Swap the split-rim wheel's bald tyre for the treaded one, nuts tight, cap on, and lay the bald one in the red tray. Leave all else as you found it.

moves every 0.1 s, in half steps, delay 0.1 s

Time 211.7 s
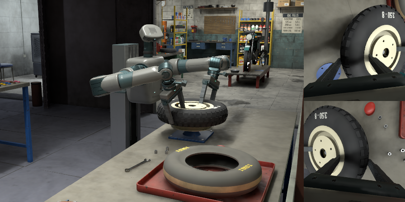C511 R533611709525591532444541428108e435568705 L576611763475592469444460427106e615556866

R501502506 L496502502
R501502506 L496502502
R501502506 L498502501
R501502506 L498502501
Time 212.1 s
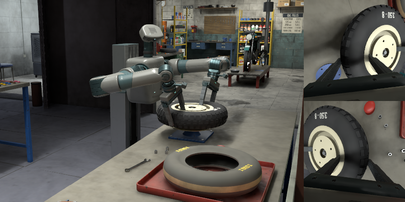C511 R533613709525591532444541428108e434569705 L576613763475592469444460427106e615557866

R501502506 L498502501
R501502506 L496502502
R501502506 L496502502
R502502508 L496502502
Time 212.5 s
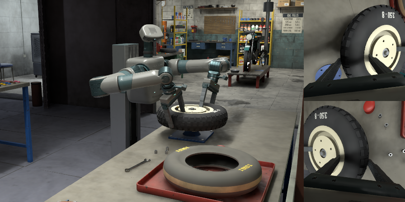C511 R533616708525591532444541428108e434569705 L576615763475592469444460427106e615559866

R502502508 L498504501
R501502506 L498504501
R501502506 L498502501
R501502506 L496502502
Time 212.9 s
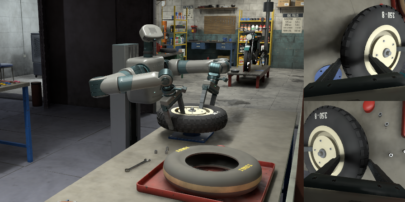C511 R533618709525591532443541428108e434570705 L576618763475592469444460427106e616561866

R501502506 L496502502
R501502506 L496502502
R501504506 L498502501
R502504508 L498502501
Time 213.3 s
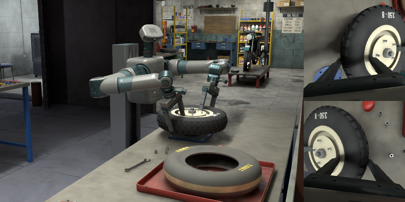C511 R533620708525591532444541428108e433570706 L576620763475592469444460427106e616562866

R502502508 L498502501
R502504508 L498504501
R499498503500500500500 L499498503500500500500
R500496504 L498498501
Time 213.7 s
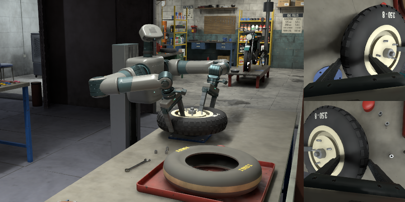C511 R533621708526591531444541428108e433570706 L576621763476592469445460427106e616562866

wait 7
L499498503500500500500
hold
hold
hold
R500496504503500501510 L499498503500500500510
R500496504503500501508 L499498503500500500508
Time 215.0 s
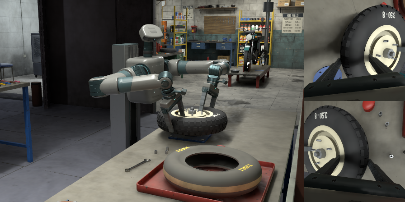C511 R533621708526591531444540427108e433570706 L576621763476592469445460427106e616563866

L499496503
R496480500 L504482507498502501500
R491460491503500501500 L507462514496502500500
R484436481 L514438524496502500500
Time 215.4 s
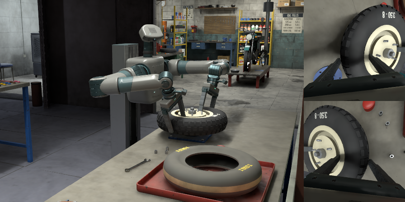C511 R533621708525591532444541428116e434570705 L576621763475592469445460427114e616562866

R478422475501500502500 L519422533
R480406483499498503500 L527408545
R487394497496496502500 L535398556500502500500
R507410537493494504500 L546408582505502497500
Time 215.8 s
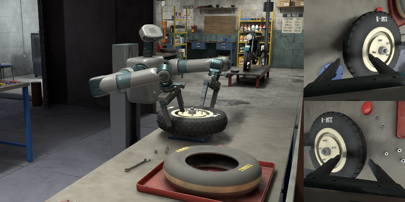C511 R530610705525591533444541428116e434569705 L578610767475591467444459428114e618557871

R529440579488490504460 L557426603508502494500
R546470613485488505460 L562450621510500493500e523458594
R554488629485488505472 L564464631512500492500
R559494634485486505500e575448484 L567474636513500491500
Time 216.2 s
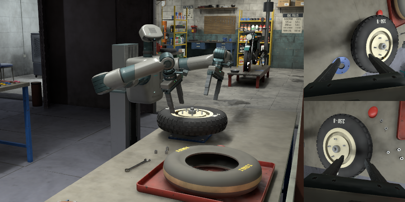C511 R534599714521593529446536424076e440564704 L587598781477593470443462427114e621550883

R558496636488486506500e587442485 L567476636513500491500
R558496636488486506500e602434489 L567478636515500490500
R558498636488486506500e614428494 L568478638515500490500
R558498636488486506500e626422501 L566480639515500490500
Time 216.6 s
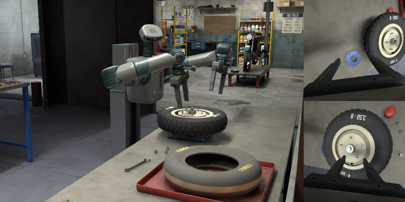C511 R543598734516596522451527417070e452556701 L598594802482595476441470425114e624545900

R560498636488486506500 L568478638512500489500
R560498636488486506500 L566478639512500489500
R560498636488486506500 L568478638513500491500
R558498636488486506500e663420543 L568478638515500490500e487490598
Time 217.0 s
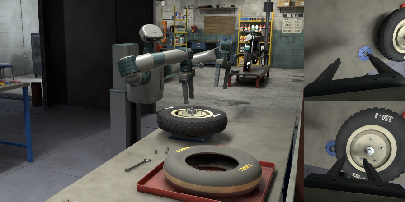C511 R553598755511598516457519412070e473543702 L609591823488598483440479423114e624543918

R558496636488486506500e667420559 L567478636515500490500e485490595
R558498636488486506500e667424572 L565478637515500490500e483490594
R557502635488486508500e666434584 L565478637515500490500e481496590
R558520632490484507500e663452592 L563478634513500491500e479498587
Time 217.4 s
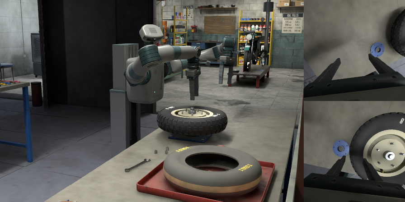C511 R563598776506599509463510408070e499530710 L620588845493599490439488422114e622542934

R554540625490482507500 L562480626513500491500e475492582
R545572605491480505500 L551484604512500492500e474482567
R533600582493478504500 L538486579510500493500e476478550
R521622554496478502500 L521490550
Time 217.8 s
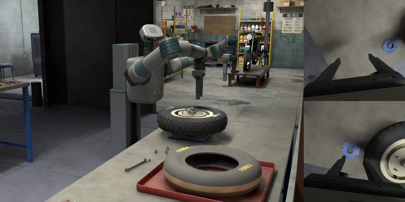C511 R572604796500600503471503404070e525524724 L630585865498600496438496421114e619540948

R511630530500478500500 L510492524
R503616514502482499500
R498592505502486499500
R496560502e518536500
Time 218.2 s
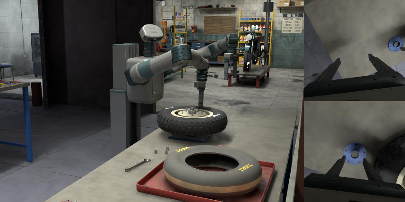C511 R575623803499600501483501402070e538533729 L633584871499600499438499421114e616538952

R496530500499494498500e509518500
R497510499499498498500e503504501
R497502499
hold
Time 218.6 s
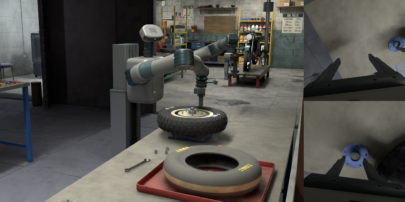C511 R575631803499600501487501401070e540538729 L633584871499600499438499421114e616538952

hold
R496514497
R495528494499500498500
R495544494
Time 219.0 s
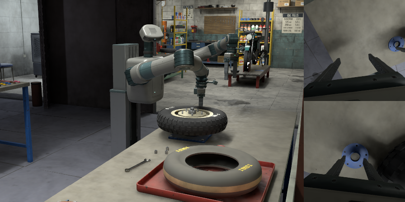C511 R575632803499600501486501401070e540538729 L633584871499600499438499421114e616538952

R495550496
R496548497
R497540499
hold
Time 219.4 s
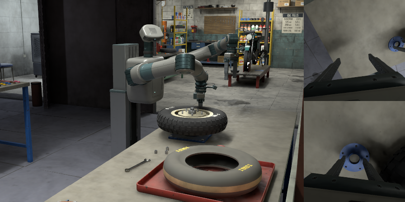C511 R574638802500600501486501401070e542543729 L633584871499600499438499421114e616538952

R497512499
hold
hold
hold
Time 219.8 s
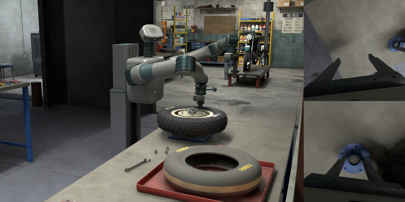C511 R574642802500600501486501401070e543545729 L633584871499600499438499421114e616538952

R498498501500500500460
R498498501500500500460
R498498501500500500460
R498498501500500500490
R498498501500500500490
R497498499500500500490
hold
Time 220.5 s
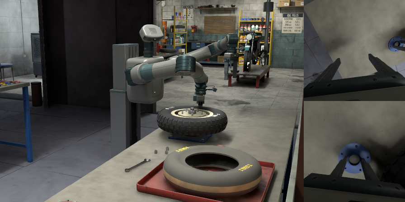C511 R574642802500600501486501401055e543545729 L633584871499600499438499421114e616538952

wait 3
R498476501
R498452501e490464503
R500416500
R498390501499504498500
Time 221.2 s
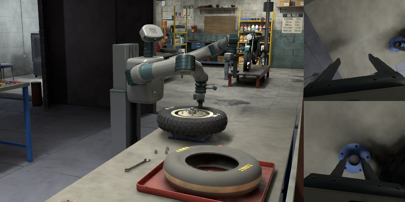C511 R574640802500600501486501401055e542544729 L633584871499600499438499421114e616538952

R497368499500506500500
R496358497500508500500e456418502
R495356485500510500500
R489360470500512500500
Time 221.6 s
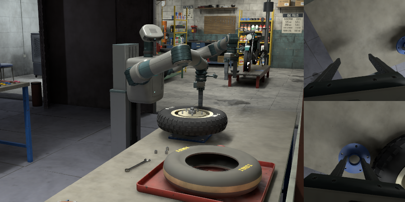C511 R574621802500600500484500401055e537532729 L633584871499600499438499421114e616538952

R478380439500512500500
R471402412500512500500e402474449
R464436386500512500500e390498435
R461462370500512500500e386518430
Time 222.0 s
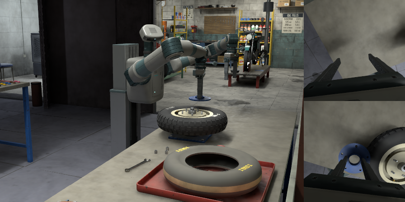C511 R572601795500600500478500403055e524523724 L633584871499600499438499421114e616538952

R457482363500512500500e383534429
R456494361498512501500e385542433
R456498361498512501500e387546441
R456498361498512501500e391548450
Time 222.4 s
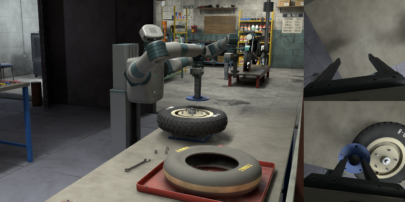C511 R566597774500600501471501404055e505527713 L633584871499600499438499421114e616538952

R458498360498512501500e392550456
R458498360498510501500e398550462
R459504371498510501500e409548470
R464510386497512499500e424542478
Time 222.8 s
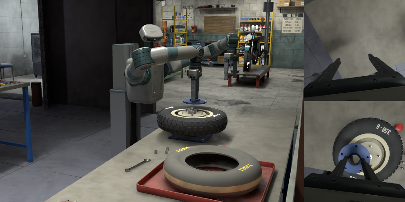C511 R558597749500600501465501406055e488535705 L633584871499600499438499421114e616538952

R474524419497510499500
R484532452497508499500
R493528477
hold
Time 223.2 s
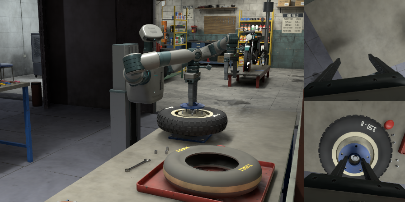C511 R554601736500600501460501408055e477541702 L633584871500600499438499421114e617538952

hold
hold
R499498503
hold
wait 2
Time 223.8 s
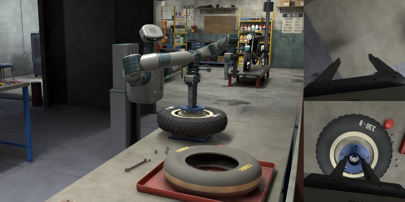C511 R554603735500600500460500409055e476543702 L633584871500600499438499421114e617538952

R499496503
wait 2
R500498504
R498504505500502500500
R498508505
R498510505
R499512503
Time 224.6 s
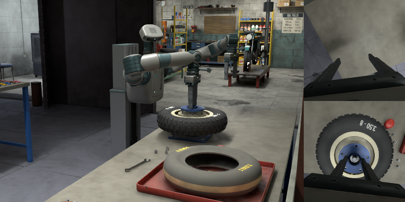C511 R555604736500600500459500409055e477543702 L633584871500600499438499421114e617538952

R499512503
R498512501
R499512503
R499514503
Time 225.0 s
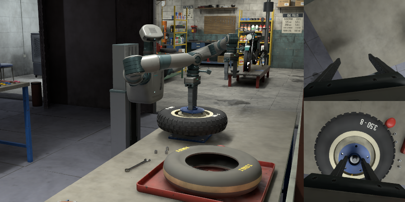C511 R554606736500600500459500409056e477544702 L633584871500600499438499421114e617538952

R499512503
R499512503
R499512503
R499512503
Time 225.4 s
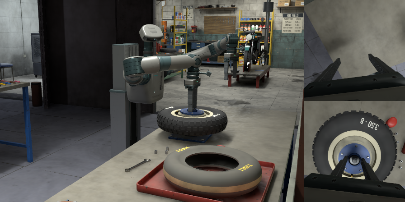C511 R554609736500600500459500409055e477545701 L633584871500600499438499421114e617538952

hold
R499496503
hold
hold
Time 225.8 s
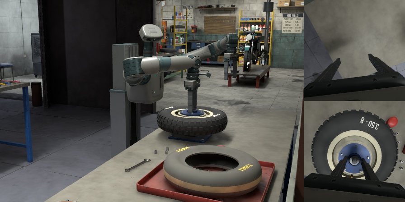C511 R554610736500600500459500409055e477545701 L633584871500600499438499421114e617538952

hold
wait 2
R499498503500500500514
hold
hold
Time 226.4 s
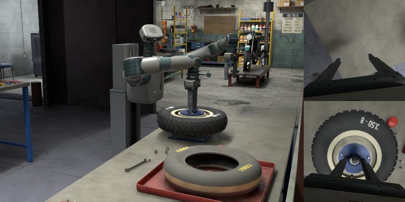C511 R554610736500600500459500409057e477546701 L633584871500600499438499421114e617538952

hold
R498498501
R498482501
R498458501
R485446479500504500500
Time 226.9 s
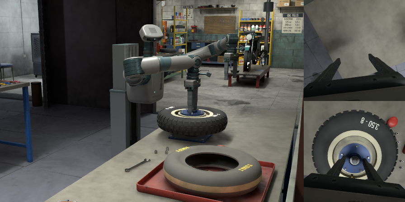C511 R555609736500600500459500409069e477545701 L633584871500600499438499421114e617538952

R465448444500510500500
R443464410500518500500
R430480388500526500460e411530496
R424492377501532502460e411538498
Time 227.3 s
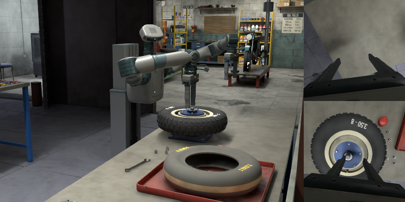C511 R549601727501600500454501411069e471546701 L633584871499600499438499421114e617538952

R423496375499534503468e417542500
R421498376499534503500e425542502
R422498373498534501500
R420502374498536501500
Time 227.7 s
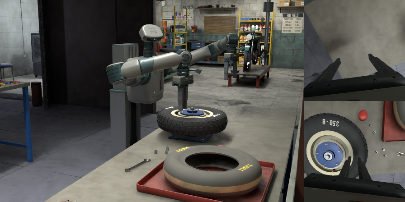C511 R539601710500600501440501420026e456552701 L633584871500600499438499421114e617538952

R422508373498536501500
R426526381498536501500
R430552390498536501500
R443584410496534502500
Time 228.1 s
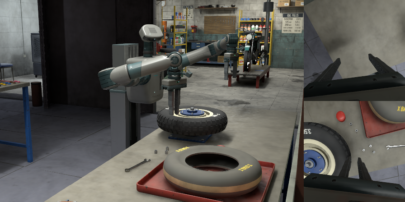C511 R526603688500600501424501435026e446559702 L633584871500600499438499421114e617538952

R458610434496534502500
R473626460496534502500
R486632480498536501500
R492618493497532499500
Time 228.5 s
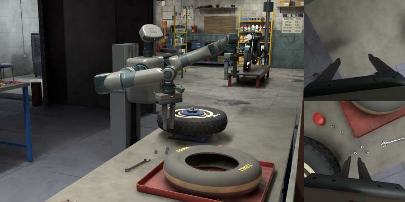C511 R519620677499600501413500450026e440566703 L633584870500600499438499421114e617538952

R496594500497526499500
R499560503499518498500
R499532503
hold
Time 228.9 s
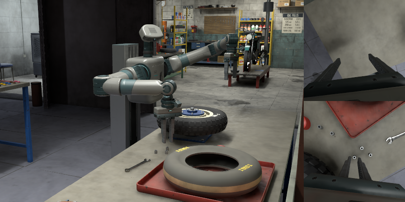C511 R519634676499600500408500462026e438569704 L633584870500600499438499421114e617538952

hold
hold
hold
R499512503
R501528502
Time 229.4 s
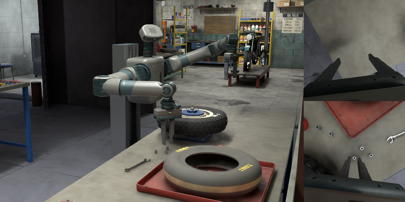C511 R519636676500600501407500464026e438569704 L633584870500600499438499421114e617538952

R499540503
R499538503497498499500
R499526503
hold
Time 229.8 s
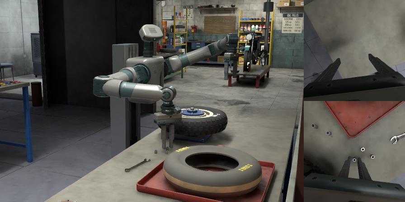C511 R519642676500600500407500463026e438569704 L633584870500600499438499421114e617538952

R498502501500500500500
hold
R498498501500500500474
hold
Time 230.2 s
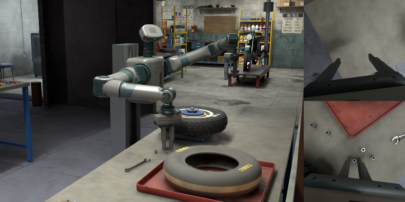C511 R519643676500600500407500463026e438570704 L633584870500600499438499421114e617538952

hold
hold
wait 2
R499474503500494500500
R499446503500488500500
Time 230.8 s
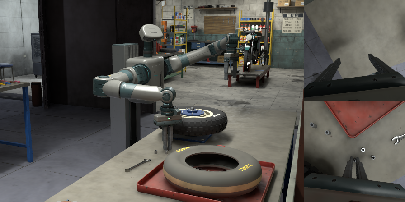C511 R519643676500600500407500463012e438570704 L633584871500600499438499421114e617538952

R499410503500478500500
R499382503500468500500
R502364504500462500500
R504356507500460500500
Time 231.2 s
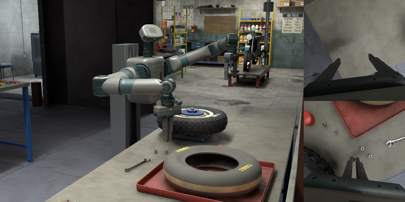C511 R519630676501600500412500452012e438569704 L633584870500600499438499421114e617538952

R515356521501460502500e534460492 Le501500497
R529366539499460503500e542452490
R551386561499460503500e559442488
R570412585498458501500
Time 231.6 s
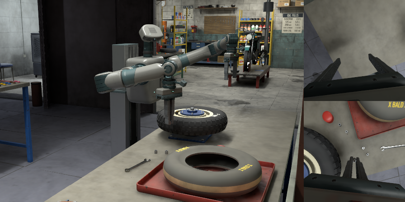C511 R522609679501600500425500434012e441564703 L633584870500600500438499421114e617538952

R585448601500460500500
R591474609500460500500
R595488611502460499500
R596496613502460499500e588450496
